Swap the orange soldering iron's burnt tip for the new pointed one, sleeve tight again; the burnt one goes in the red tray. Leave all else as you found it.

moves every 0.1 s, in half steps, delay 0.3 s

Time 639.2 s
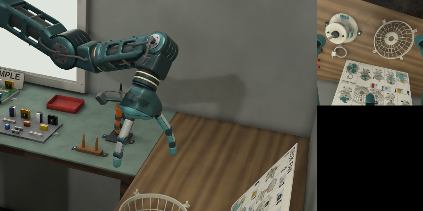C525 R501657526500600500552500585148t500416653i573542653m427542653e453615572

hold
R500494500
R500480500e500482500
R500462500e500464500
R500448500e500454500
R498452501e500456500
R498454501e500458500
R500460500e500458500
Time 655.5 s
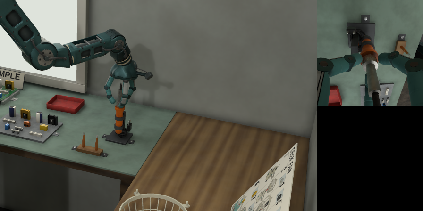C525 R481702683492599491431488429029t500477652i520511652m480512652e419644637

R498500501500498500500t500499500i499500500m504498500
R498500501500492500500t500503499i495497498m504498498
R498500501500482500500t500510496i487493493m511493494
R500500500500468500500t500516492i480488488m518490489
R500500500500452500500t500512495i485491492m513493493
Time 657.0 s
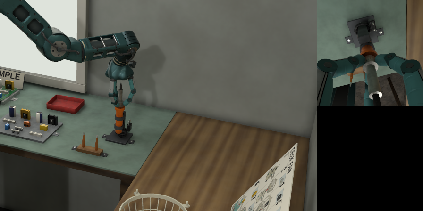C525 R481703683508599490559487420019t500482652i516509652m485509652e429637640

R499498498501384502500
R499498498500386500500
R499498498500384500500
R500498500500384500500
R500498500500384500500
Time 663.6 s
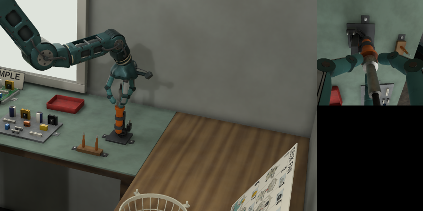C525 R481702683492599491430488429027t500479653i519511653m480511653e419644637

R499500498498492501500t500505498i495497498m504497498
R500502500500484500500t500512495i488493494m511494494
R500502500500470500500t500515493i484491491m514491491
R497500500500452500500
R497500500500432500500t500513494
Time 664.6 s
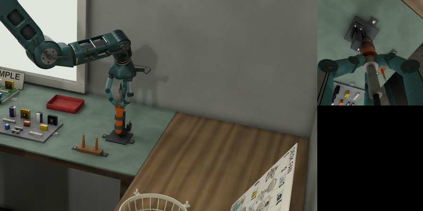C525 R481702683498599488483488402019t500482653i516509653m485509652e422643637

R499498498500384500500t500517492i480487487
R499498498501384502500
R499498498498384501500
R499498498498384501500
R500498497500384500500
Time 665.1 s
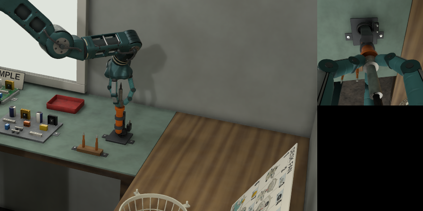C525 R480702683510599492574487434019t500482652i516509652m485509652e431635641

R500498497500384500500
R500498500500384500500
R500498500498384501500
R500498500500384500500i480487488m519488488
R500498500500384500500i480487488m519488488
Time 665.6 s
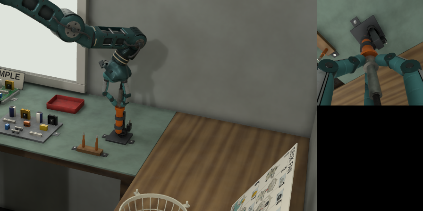C525 R481702683512599504595487530019t500483652i516509652m485509652e438624649

R500498500499384498500i480487488m519488488
R501498502499382498500i480487487m519488488
R501498502502384499500i480487487m519488488
R501498502502384499500i480487488m519488488
R500498503502384499500i480487488m519488488
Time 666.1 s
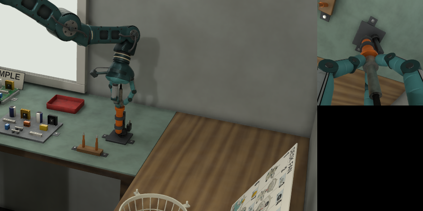C525 R481702683504599511533488594019t500483652i516509652m485509652e435625653

R500498503500382500500i480487488m519488488
R498498501502382499500i481487488m519488488
R498498501502382499500i481487488m519488488
R498498501502384499500i481487488m519488488
R498498501503384500500i481487488m519488488
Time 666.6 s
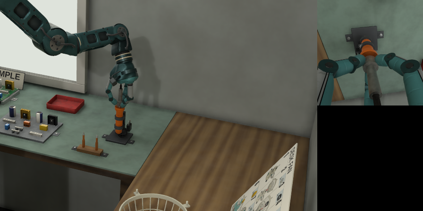C525 R481702683490599508429488570019t500482652i516509652m485509652e425636648

R497498502503384500500i481487488m519488488
R498498501503390500500i481487487m519488488
R498498501503428500500i481487487m519488488
Ri481487488m519488488
R499498498503496500500i481487488m519488488
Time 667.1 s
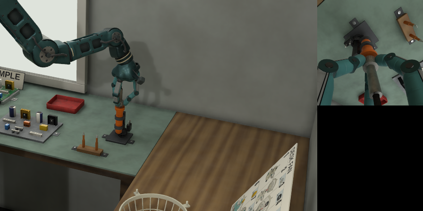C525 R481702683488599497402487486019t500482652i515509652m485509652e419643641

R499498498503500500500i481487488m519488488
Ri481487488m519488488
Rt500513494i485490491m515490491
Rt500504498i495496497m505497497
R499496498500502500500t500499500i501500500m499500500
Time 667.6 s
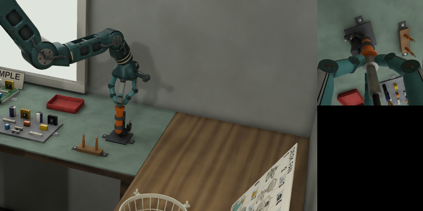C525 R481702683489599494411488455019t500482652i515509652m485509652e419644638

R499496498500508500500t500499500i501501500
R500498500502518499500t500499500i502501500m499501500
R498498501503540498500t500498500i502501500m499501500
R497500500502560496500t500495500i504503500m496502500
R497500500502580496500
R498500501501594494500
R500500500500602493500
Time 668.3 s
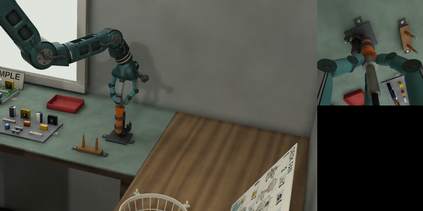C525 R481701683490599496406489468024t500479653i518510653m482510653e418644639

R498500501497602492500
R501500502495604494500
R500498503495604494500
R501498502494604495500
R500500503495596496500
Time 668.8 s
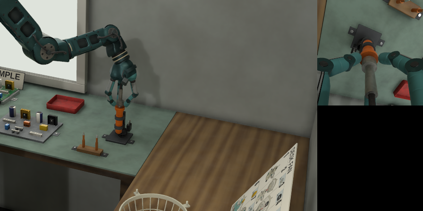C525 R480701682494600503408493538033t500475653i521512653m479512653e419641644

R501498502496562498500
hold
hold
hold
R499500498t500506500i495497500m505497500
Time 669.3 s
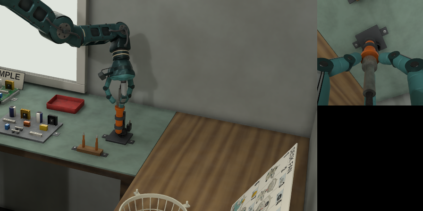C525 R481701683501600500473500596033t500475653i521512653m479512653e429627656

R500502500
R500504500t500506500m505497500
Rt500506500i495497500m506497500
Rt500502500i495497500m501500500
Rt500508496i491495496m510494495
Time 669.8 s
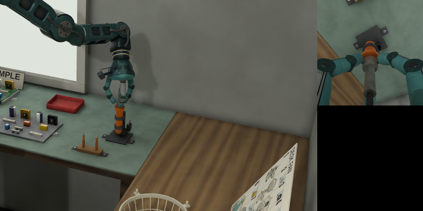C525 R480701683500600500474500597025t500479653i518511653m482511653e430627656

R499500498500498500500t500522487i474485482m527484481
R500500500500496500500t500528482i467481473m535480472
R500500500500488500500m534480473
R500498500500478500500t500526484i469482475m533481474
R500498500500456500500
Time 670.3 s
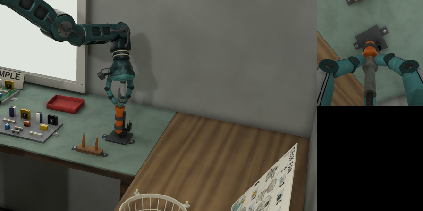C525 R480702683500600500474500597019t500483653i515509653m484509653e429627656

R500498500500436500500
R498498501500418500500
R498498501500408500500
R498498501500402500500t500528483i467481473m535480472
R498496501502400499500t500531480i464480468m538478467
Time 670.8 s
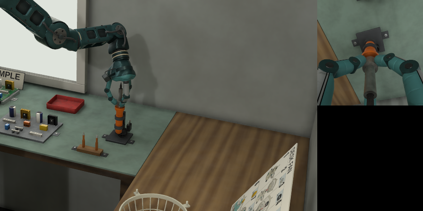C525 R481702683500600500447500585017t500484652i514508652m484509652e425633652

R497494500502400499500t500534477i461478463m541476462
R497494500500400500500t500535475i460477460m542476459
R497492500500400500500m542476460
R497492500502406499500i460477461
R499498498502440499500
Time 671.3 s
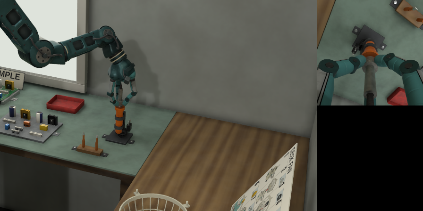C525 R481702683500600500401500516017t500484652i514508652m485509652e415645641

R500500500501476502500
hold
R498500501500500500500t500530480i464480468m538478467
Rt500525485i469483476m533481475
Ri469483476
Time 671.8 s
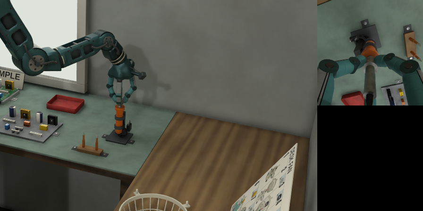C525 R481700683501600500411500455017t500484652i514508652m485509652e413648634

R499500498i469483476
R499500498500502500500
R500500497501504502500
R502496499
R500490500
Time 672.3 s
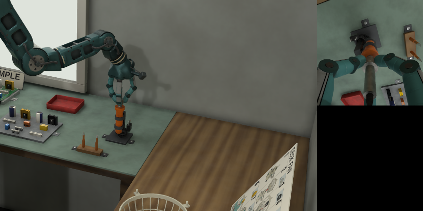C525 R481700683501600500411501455017t500483652i514508652m485509652e413648634

R500478500
R500472500
R500478500
Rt500529482i465481471m536479470
Rt500532479i462479466m539477465
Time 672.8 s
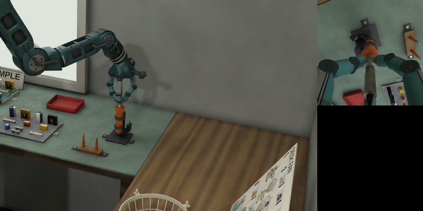C525 R481699683500600501410500457017t500484652i514508652m485509652e413648634

Rt500535475i459478460m542475459
Ri460478461
Ri460478461
R500486500t500534476i460478461
R500460500
R500426500
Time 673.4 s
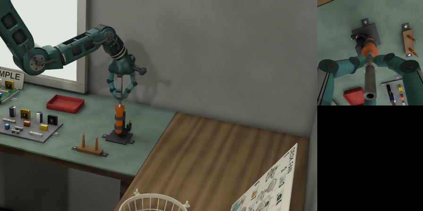C525 R481696683500600501410500457017t500484652i514508652m485509652e413648635

R500398500
R479398499498496501500
R441424495498490501500
R404458493498486501500
R382484489498482501500i459478461
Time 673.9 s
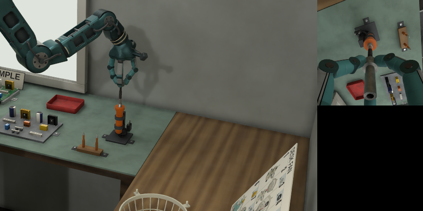C525 R481680682500600501410501457017t500484652i514508652m485509652e415646636

R376506489498482501500i459478461
R379526489500482503500i459478461
R396552491501484502500i459478461
R417582493501486502500i459478461
R442604494498490501500i459478461
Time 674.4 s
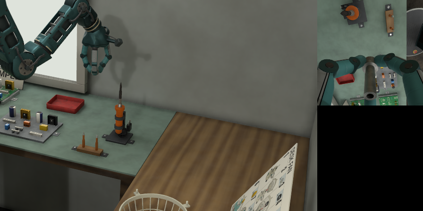C525 R455673680500600500417500445017t500484652i514508652m485509652e404652633

R466616495t499531479i462480466m539477465
R484622499501498502500t499534476i459478461m542475460
R494624499i459478461
R500624500i459478460
R502622499i459478460
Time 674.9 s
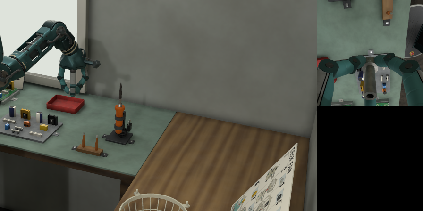C525 R439693679500600499422500438017t500484652i514508652m485509652e388657618

R502614499i459478460
R500602500i459478460
R501580502t499534476i459478460
R500558500t499534476i459478460
R500534500t499534476i459478460m542475459
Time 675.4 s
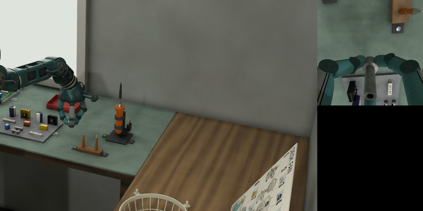C525 R438727679499600500422499437017t500484652i514508652m485509652e385657616

Rt499534476i459478460
R500502500t499530481i463481468m538478467
R500502500t499528483i465482471m536479470
Rt499526484i466483473m534479472
Rt500514493i481491489m519488489
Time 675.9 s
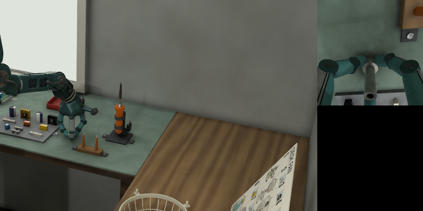C525 R438738679499600501422500437017t500484652i514508652m485509652e387657618

Rt500501500i499500500m501500500
Rt500499500i501500500m499500500
Rt500499500m499501500
Rt500499499i501500499m499500499
Rt500498499i501501499m498501499
Rt500494500i505503500m496503500
Rt500493500i506503500m495503500
Rt500493501i506503501m495503501
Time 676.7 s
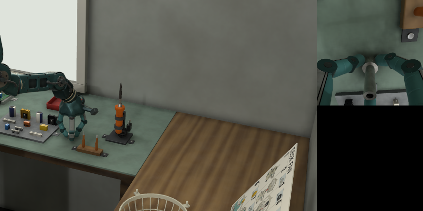C525 R438738679500600501422500437022t500481652i516509652m483510653e387657618

Rt500495501i504503501
R500486500t500498501i501501501m499501501
R500458500t500505499i494496498m507496498
R501422502t500513495i484491492m516491492
R501394502t500519491i477487487m523487487
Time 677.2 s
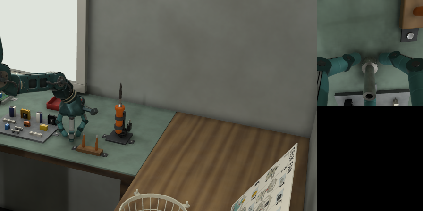C525 R438738679499600500422500437034t500474652i522512652m478513652e387657618

R500376500t500497501i505503502m495503502
R500370500t500491504i513507506m488507506
R503370500t500490505i515509508m486508507
R507370502t500496502i507504503m493504503
R518374504498502501500i501501500m499501500
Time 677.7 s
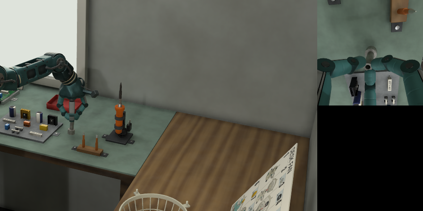C525 R438717679500600501422500437010t500483649i510506646m489506647e385657615

R536378505498506501500t500501499
R563396507498510501500
R592420508497514500500
R614450511497518500500
R625476513500520500500
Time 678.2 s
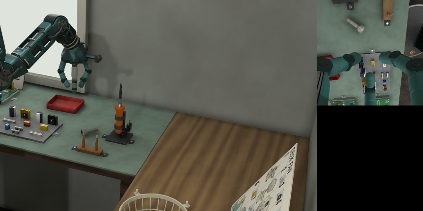C525 R440688679500600501422500438035t500474653i522513653m478513653e391656622

R624502511500520500500
R616524510499518498500
R586550508500514497500
R544578505
R511586502
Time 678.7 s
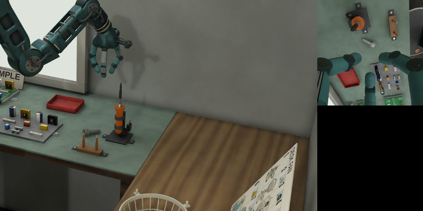C525 R469673682499600500413499451033t500475652i522513652m478513652e411648636

R497572500
R496544501
R497520500
hold
hold
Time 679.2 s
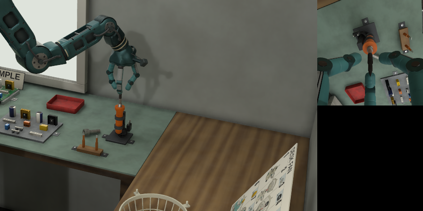C525 R481689683499600500410499457033t500475652i522513652m478513652e414647636

hold
Rt500504500i496498500m504498500
hold
Rt500504500i496498500m504498500
Rt500504500i496498500m504498500
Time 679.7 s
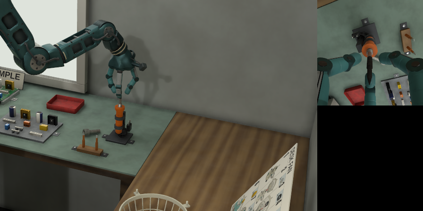C525 R481692683500600500410500457033t500475652i522513652m478513652e413648635

Rt500504500i496498500m504498500
Rt500504500i496498500m504498500
Rt500504500i496498500m504498500
Rt500504500i496498500m504498500
Rt500504500i496498500m504497500
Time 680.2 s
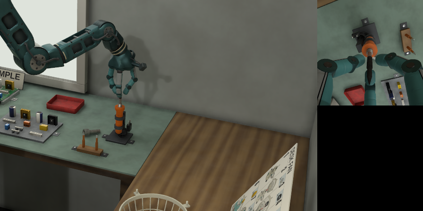C525 R481692683500600500410500457020t500482652i516509652m484509652e413648635

Rt500504500i496498500m504497500
Rt500504500i496498500m505497500
Rt500499500i496497500m505497500
Rt500501500i499499500m502499499
Rt500506497i493496496m507496495
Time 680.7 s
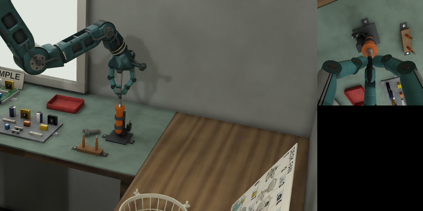C525 R481692683500600500410500457008t500487652i511506653m489506653e413648635

Rt500512494i488493491m513493491
Rt500514493i484490489m516490489
R500486500t500511494i487492492m513492492
R500460500t500509496i490494495m510494494
R490438513500496497500i490494494
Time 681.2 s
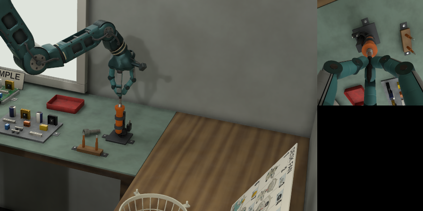C525 R481692683500600500410500457005t500488652i509505652m491505652e413648635

R468430534502490496500m510493494
R444446558502484493500
R425472577506478491500
R414498588507474490500m510493494
R412510589509474488500i490493494m510493494
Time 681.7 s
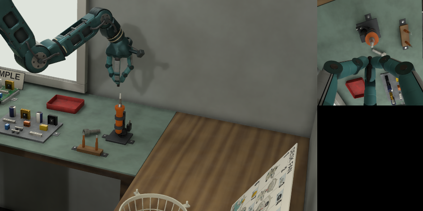C525 R477680687502600501412503453005t500488652i509505652m491505652e414647637

R415520587512474486500i490493494m510493494
R418534584514476485500t500510495i490493494m510493494
R420550580516476485500
R424562575520478483500i491493494m510493494
R429572569521478481500t500511495i489492493m512492493
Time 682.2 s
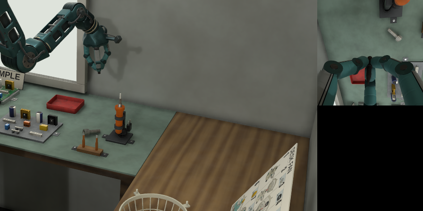C525 R456681709513599510425516435005t500488652i509505652m491505652e403649641

R434580565524480482500t500512493i487491491m513491491
R440582560524482485500t500513493i486490490m515490490
R448576554522484486500i486490490m515490490
R453568548520486487500i486490490m514490490
R463556538517488490500i486490490m514490490
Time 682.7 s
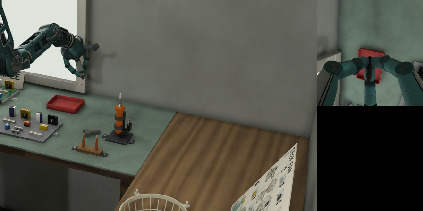C525 R438698729524592530443538427004t500489652i509505652m491505652e392653637

R472542529512490493500i486490490m514490490
R478534524511492494500t500511494i489492492m512491492
R479532521511494494500t500509495i491493494m509493494
R479532521509494496500i491493494m509493494
R480532523509494496500i491493494m509492494
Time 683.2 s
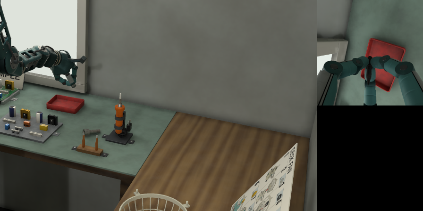C525 R428712740529585545455553428004t500489652i508505652m491505652e389652640

R478530524509492496500i491492494m509492494
R482518516508494497500i491492494m509492494
Ri491492494m509492494
R498500501i491492494m509492494
Ri491492494m509492494
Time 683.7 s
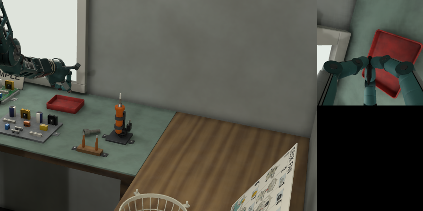C525 R422721745530580553462560430005t500488652i509505652m491505652e389649648

Ri491492494m509492494
Ri491492494m509492494
Ri491492494m509492494
R503500500i491492494m509492494
Ri491492494m509492494
Ri491492494m509492494
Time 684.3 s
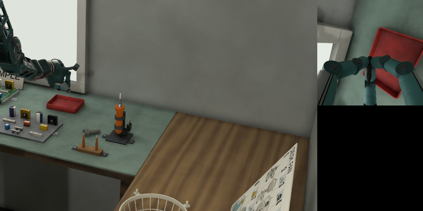C525 R422721746529579554462561430005t500488652i509505652m491505652e389648650

Ri491492494m509492494
Ri491492494m509492494
Ri491492494m509492494
R500502500i492492494m509492494
R500516500t500510495i492492494m509492494e500516500
R500532500i492492494m509492494e500534500
R500546500i491492494m509492494e500544500
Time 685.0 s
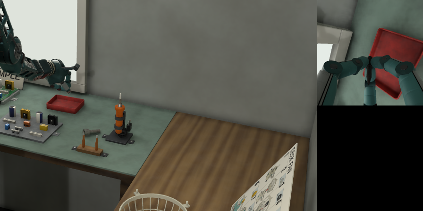C525 R422721746529579554462561430005t500488652i509505652m491505652e389648650

R500542503i491492494m509492494e500544500
R501532502i492492494m509492494e500538497
R500514500i492492494m509492494
Ri492492494m509492494
Ri492492494m509492494
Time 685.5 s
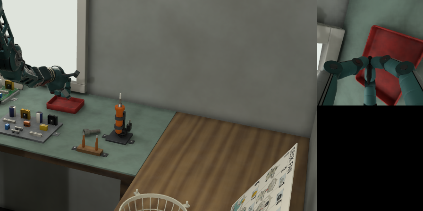C525 R422729746530579554462561430005t500489652i509505652m491505652e389655650

Ri492492494m509492494
Ri492492495m509492494
R500504500i492492495m508492494
R504518499i492492495m508492494
R506526498i492492494m508492494
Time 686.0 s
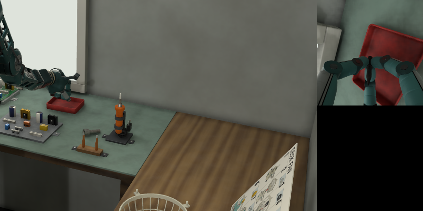C525 R422731746529579554462561430005t500489652i509505652m491505652e389658650

R504518499i492492494m508492494
Ri492492495m508492495
Ri492492495m508492495
Ri492492495m508492495
Ri492492494m509491494
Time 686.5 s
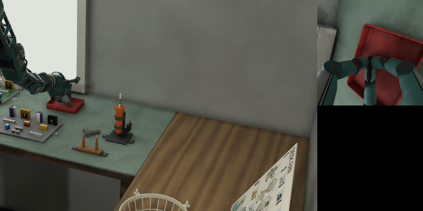C525 R423735746529579554462561430005t500489652i509505652m491505652e390655655

Rt500507496i494494496m506494496
Rt500502499i498498499m502498499
Rt500499500i501500500m499500500
Rt500499500i501501500m499501500
Rt500498500i502501500m498501500
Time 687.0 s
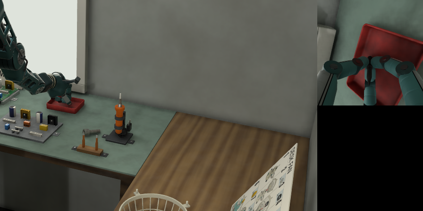C525 R423735746529579554462561430005t500488652i509505652m491505652e390655655

Rt500498500i502501500m498501500
Rt500494500i505503500m494503500
Rt500495500i505503500
hold
hold
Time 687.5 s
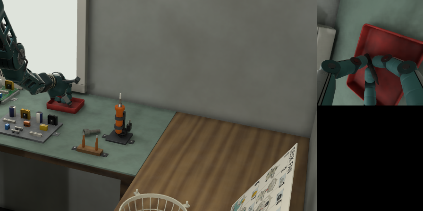C525 R423735746529579554462561430011t500485652i512507652m488507653e390655655

R500498500500502500500
R503490500497502502500
R502478499491502504500
R500470500489500506500
R498468501489498506500
